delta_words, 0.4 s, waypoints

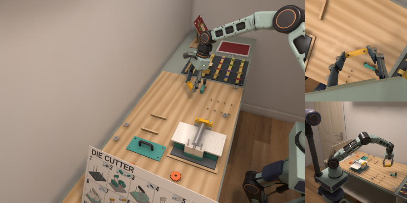R 187 727 975, -23 97 -4, -25 -2 97, 79. Base. Camera 1657, -3 65 76, 100 4 0

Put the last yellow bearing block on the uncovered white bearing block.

R left 14 up 64 near 136 tipnear 1 ccw 18 tipright 1 close 9 B500500500
